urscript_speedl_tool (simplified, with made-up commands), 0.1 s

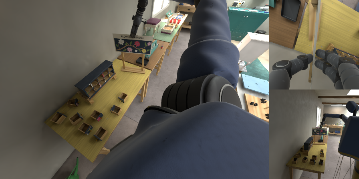R -17 397 983, -32 95 6, -16 1 -99, 4, tips 0 -13 177, 15 13 178, -15 13 178. Base. Camera 865, 0 80 60, 100 0 0

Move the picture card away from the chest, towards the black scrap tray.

speedl(in_tool([0.000, 0.000, 0.000, 0.00, 0.00, 0.00]), a=5)
rq_move(229)
set_thumb([0.000, -0.029, -0.005])
set_index([0.000, 0.013, 0.000])
set_middle([0.000, 0.013, -0.001])
set_base([0.000, 0.000, 0.00])
